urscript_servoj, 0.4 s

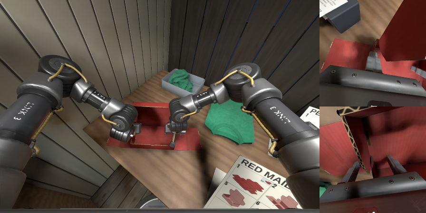R joints 89 5 -125 102 -58 -26 7, 496 -83 18, 31 -1 -95, 3 100 0, 80. L joints 93 11 -129 121 -68 -54 21, 506 148 80, 63 -1 -77, -2 -100 0, 0. Torso joints 848. Base. Head 0 48. Camera 125 -1 663, 68 0 -74, 0 -100 0
servoj([1.5457, 0.0935, -2.1796, 1.7796, -1.0092, -0.4517, 0.1150]) # right
rq_move(70) # right
servoj([1.6167, 0.1968, -2.2532, 2.1142, -1.1859, -0.9477, 0.3623]) # left
rq_move(255) # left
set_torso([0.848])
set_base([0.000, 0.000, 0.0000])
set_head([0.0001, 0.8310])

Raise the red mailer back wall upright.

servoj([1.5503, 0.0872, -2.1776, 1.7735, -1.0174, -0.4430, 0.1174]) # right
rq_move(225) # right
servoj([1.5981, 0.2087, -2.2539, 2.0796, -1.1471, -0.9446, 0.3036]) # left
rq_move(254) # left
set_base([0.000, 0.000, 0.0005])
